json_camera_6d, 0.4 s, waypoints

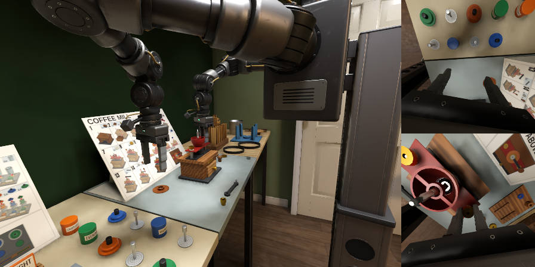R 19 32 945, 5 98 20, -56 -14 82, 24. L -143 92 571, 5 98 20, -74 -10 67, 76. Base. Camera 1227, -4 -98 -19
{"right": {"position": [0.019, 0.032, 0.945], "rotation": [-0.829, 0.146, -0.539, -0.557, -0.137, 0.819], "gripper": 0.024}, "left": {"position": [-0.143, 0.092, 0.571], "rotation": [-0.671, 0.176, -0.720, -0.740, -0.099, 0.665], "gripper": 0.076}, "base": [0.000, 0.000, 0.000]}

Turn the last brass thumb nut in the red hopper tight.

{"right": {"position": [0.019, 0.033, 0.945], "rotation": [-0.945, -0.021, 0.327, 0.324, -0.197, 0.925], "gripper": 0.014}, "left": {"position": [-0.143, 0.092, 0.570], "rotation": [-0.671, 0.176, -0.720, -0.740, -0.099, 0.665], "gripper": 0.076}, "base": [0.000, 0.000, -0.001]}
